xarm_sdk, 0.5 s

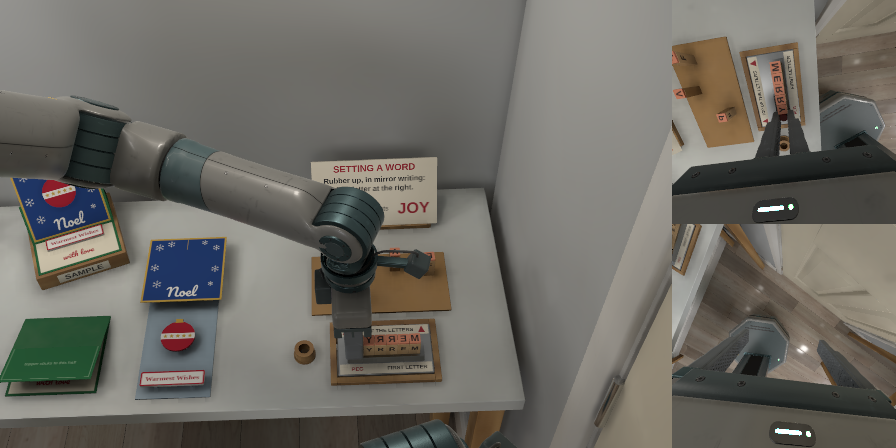R 403 -179 228, 0 0 -100, 0 -100 0, 128. L 543 185 41, 1 0 -100, -44 -90 0, 13. Base. Camera 272 -355 1007, 28 59 -76, 89 -46 -3
right.set_servo_cartesian([402.8, -178.9, 228.1, -180.0, 0.1, 0.0])
right.set_gripper_position(850)
left.set_servo_cartesian([543.5, 184.7, 41.2, -179.9, -0.7, -26.2])
left.set_gripper_position(88)
base.move(0.0, 0.0, 0.0)

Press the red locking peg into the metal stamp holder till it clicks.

right.set_servo_cartesian([404.4, -178.6, 227.8, -180.0, 0.1, 0.0])
left.set_servo_cartesian([543.5, 185.0, 47.6, -179.9, -0.1, -26.2])
left.set_gripper_position(187)
